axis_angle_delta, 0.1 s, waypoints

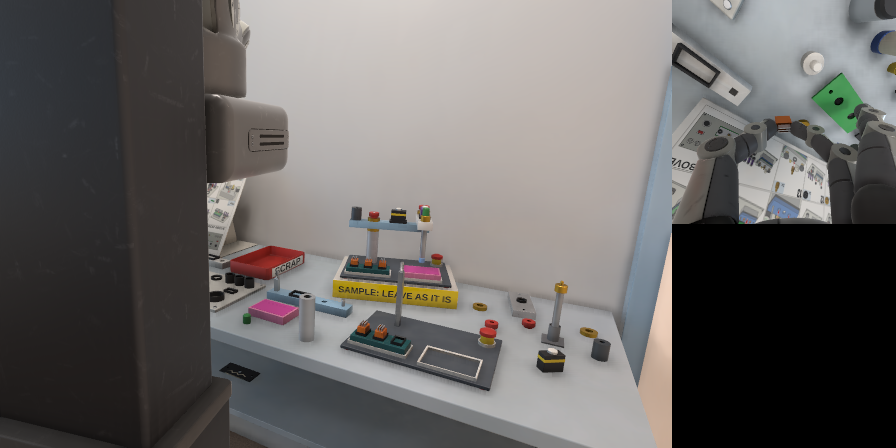R 676 441 65, 15 17 -97, -43 90 9, 16, tips 0 -21 174, 30 100 175, 0 18 176, -30 107 171. Base. Camera -380 -292 385, 95 22 -21, 24 -97 4

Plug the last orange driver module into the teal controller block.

position: 0.0 0.1 -0.1; rotation: -0.41 0.91 0.02 0.3; gripper: 0.1; thumb: 0.0 0.9 -0.3; index: 0.0 -0.2 0.1; middle: 0.0 -1.8 -0.7; ring: 0.0 -0.2 0.1
base: -0.1 0.0 0.0
